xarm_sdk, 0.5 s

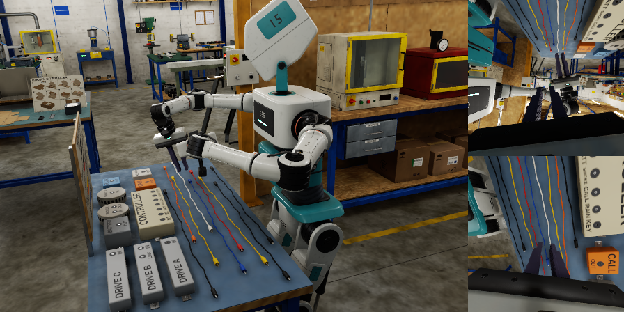R 432 -197 125, -27 -5 -96, 92 -32 -24, 20. L 406 10 291, -16 -95 -26, 97 -10 -23, 20. Base. Camera 659 1348 720, -26 -90 -34, -95 29 -4
right.set_servo_cartesian([432.3, -197.4, 124.8, -166.1, 7.3, 72.8])
right.set_gripper_position(135)
left.set_servo_cartesian([405.6, 10.1, 291.1, -137.9, 69.9, 124.4])
left.set_gripper_position(133)
base.move(0.0, 0.0, 0.0)

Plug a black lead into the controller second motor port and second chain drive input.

right.set_servo_cartesian([443.6, -190.5, 119.6, -169.6, 12.2, 77.3])
left.set_servo_cartesian([462.6, 32.1, 291.5, -99.6, 57.0, 184.5])
